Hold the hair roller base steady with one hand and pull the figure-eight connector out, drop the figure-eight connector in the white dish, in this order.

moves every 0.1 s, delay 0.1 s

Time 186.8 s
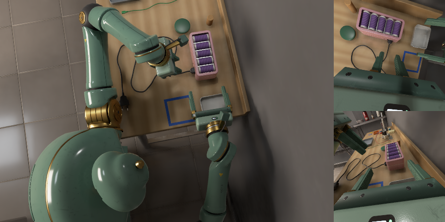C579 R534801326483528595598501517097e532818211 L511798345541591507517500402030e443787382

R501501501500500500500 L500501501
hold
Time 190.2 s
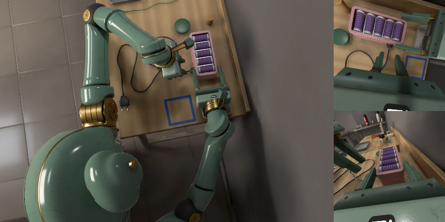C579 R535806346484521596599500516075e520813228 L516805346542590506515500401030e445789385

R498500500500500500490
R499500500500500500490
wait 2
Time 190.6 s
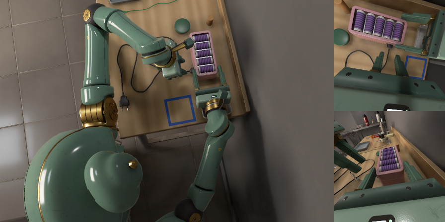C579 R535806346484521597599500516075e520813228 L516805346542590506515500401030e445789385

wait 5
L499499500
hold
hold
hold
hold
L500499499e493488497
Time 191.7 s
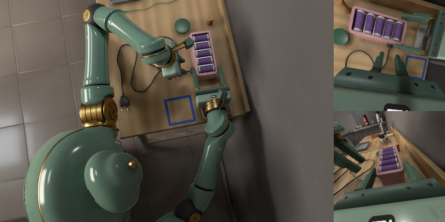C579 R535806346484521597599500516075e520813228 L516805346542590506515500401030e445789385

Le485481496
Le483479494
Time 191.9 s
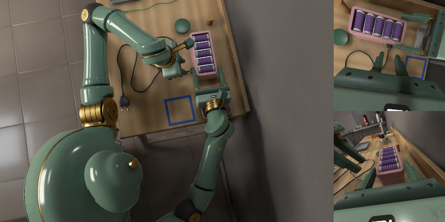C579 R535806346484521597599500516075e519813228 L516805346542590506515500401030e442785384

L499499500500500500500e483478493
Le485479492
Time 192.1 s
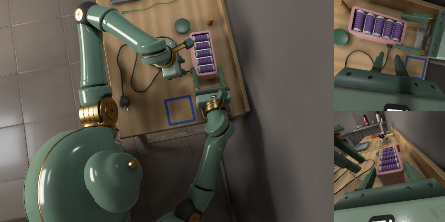C579 R535806346484521597599500516075e519813228 L516805346542590506515500401030e440783383

hold
hold
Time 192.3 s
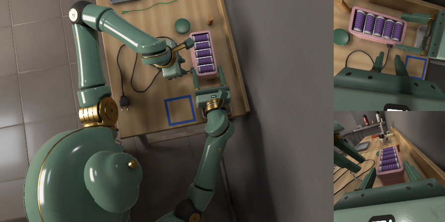C579 R535806346484521597599500516075e519813228 L516805346542591506515500401030e436777381

hold
L507516501
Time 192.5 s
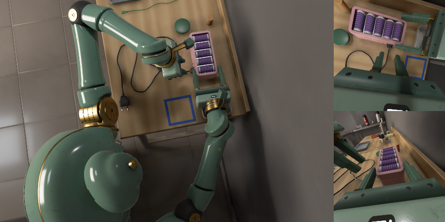C579 R535806346484521597599500516075e519813228 L516805346542590506515500401030e436777381

L514532503501501500500
L514533503
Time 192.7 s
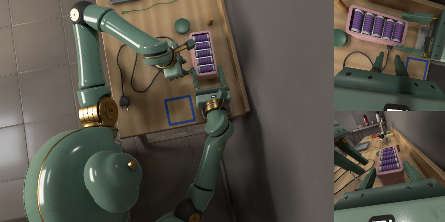C579 R535806346484521597599500516075e519813228 L518809347542590506515500401030e437779382

L510524501500500500500
L506515501
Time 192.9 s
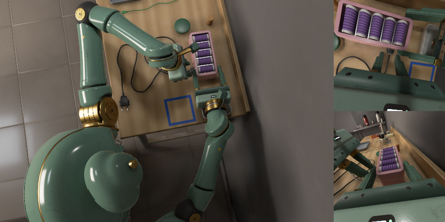C579 R535806346484521597599500516075e520813228 L521816347542591506514500401030e439783383

L504509501
L502503500
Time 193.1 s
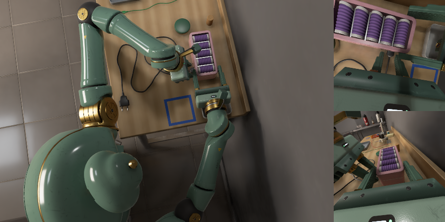C579 R535806346484521597599500516075e519813228 L523819347542591506514500401030e441784384

R499500500
hold
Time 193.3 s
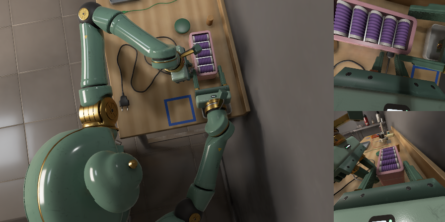C579 R535806346484521597599500516075e519813228 L523820347542591506514500401030e441785384

L499499500500500500470
hold
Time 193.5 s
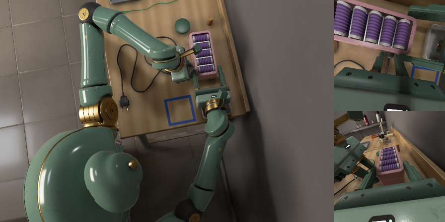C579 R535806346484521597599500516075e519813228 L523820347542591506514500401030e441785384

hold
hold
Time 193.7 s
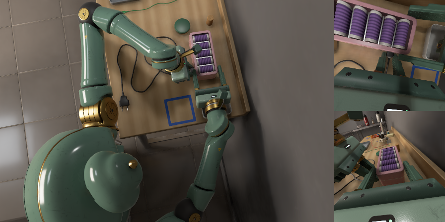C579 R535806346484521597599500516075e519813228 L523820347542591506514500401019e441785384

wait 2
R501499500 L496500500
R502499500 L492500499
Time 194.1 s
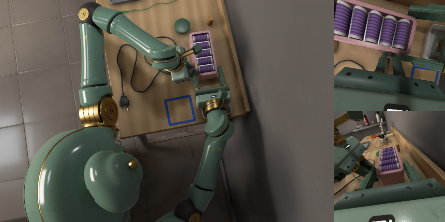C579 R535806346484521596599500516075e519813228 L523820347542590506514500401019e441785384

Re501496500 L487500498
R503500499 L482499497
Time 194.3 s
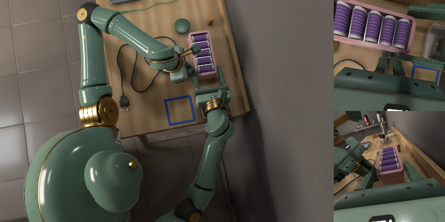C579 R534806347482521596598501518075e519812228 L522820347543590506514500401019e440785384

R505500499 L478499497
R505500499 L478495497
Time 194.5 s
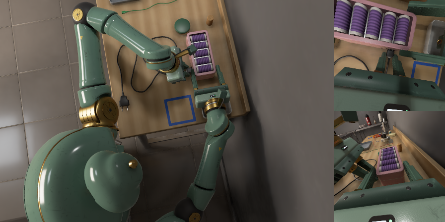C579 R534806347482521596598501518075e519812228 L518820347543590506514500401019e437784383

L482485497
L484479497
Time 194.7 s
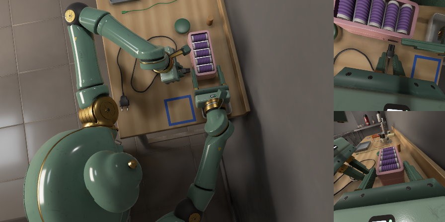C579 R534806347483521596599500517075e520812228 L514818346542590506514500401019e432782382

L490484498
hold
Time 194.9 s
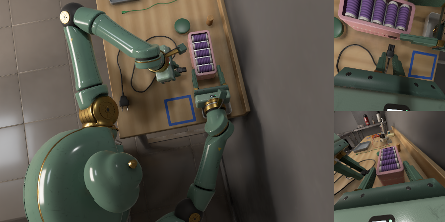C579 R534806347484521596599500517075e520812228 L510813346542591506514500401019e428780380

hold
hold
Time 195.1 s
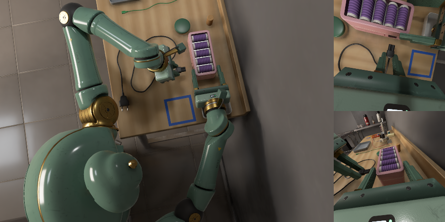C579 R534806347484521596599500517075e520812228 L510813346542591506514500401019e428780380

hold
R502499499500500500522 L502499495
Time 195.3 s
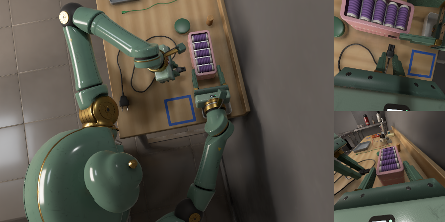C579 R534806347484521596599500517075e520812228 L510813346542591506514500401019e428780380

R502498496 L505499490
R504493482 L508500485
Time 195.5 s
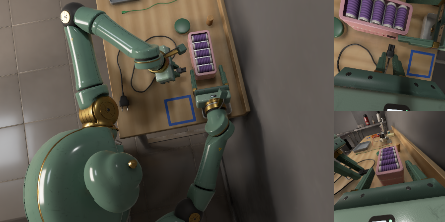C579 R535806346483521596599500517097e520812227 L512813344542591506514500401019e431780381

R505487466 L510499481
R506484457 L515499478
